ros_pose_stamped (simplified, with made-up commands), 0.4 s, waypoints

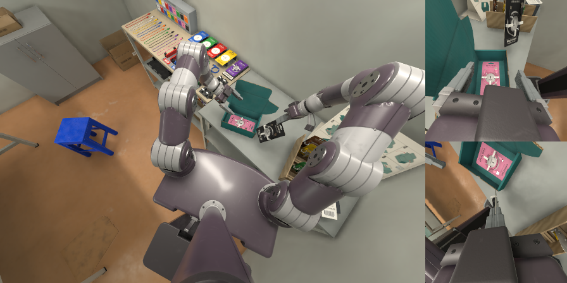R 453 -147 268, -8 39 -92, 62 -70 -35, 0. L 493 91 213, -3 -83 -55, -98 12 -13, 94. Base. Camera -5 22 895, 33 14 -93, 39 -92 0
right_pose: {position: {x: 0.4532, y: -0.1469, z: 0.2680}, orientation: {x: -0.922, y: -0.330, z: -0.029, w: 0.201}}
right_gripper: {position: 0.0004}
left_pose: {position: {x: 0.4927, y: 0.0906, z: 0.2125}, orientation: {x: 0.559, y: -0.680, z: 0.353, w: 0.315}}
left_gripper: {position: 0.0940}
base: {forward: 0.0000, left: 0.0000, turn_left: 0.000}

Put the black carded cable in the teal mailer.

right_pose: {position: {x: 0.4807, y: -0.0854, z: 0.2525}, orientation: {x: -0.939, y: -0.137, z: -0.052, w: 0.310}}
left_pose: {position: {x: 0.4928, y: 0.0907, z: 0.2125}, orientation: {x: 0.559, y: -0.680, z: 0.354, w: 0.316}}
